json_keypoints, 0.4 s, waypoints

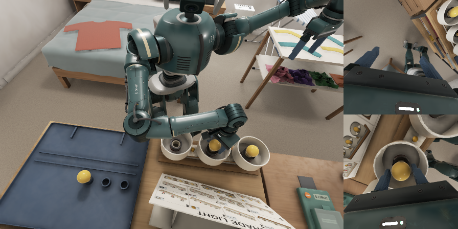R 450 -66 127, 1 -2 -100, -98 -17 -1, 56. L 351 332 401, 0 0 -100, 0 -100 0, 110. Base. Camera 609 -397 736, -50 31 -81, 45 89 7
{"right": {"points": [449.3, -64.0, 246.9, 487.7, -59.3, 127.1, 412.9, -72.5, 126.7]}, "left": {"points": [350.5, 331.7, 521.5, 350.6, 266.6, 401.5, 350.5, 396.6, 401.4]}, "base": [0.0, 0.0, 0.000]}

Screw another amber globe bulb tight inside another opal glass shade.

{"right": {"points": [449.6, -63.8, 246.8, 469.2, -32.9, 126.3, 431.2, -98.6, 127.2]}, "left": {"points": [350.4, 331.6, 521.2, 350.6, 266.6, 401.3, 350.4, 396.6, 401.2]}, "base": [-0.1, 0.0, 0.000]}
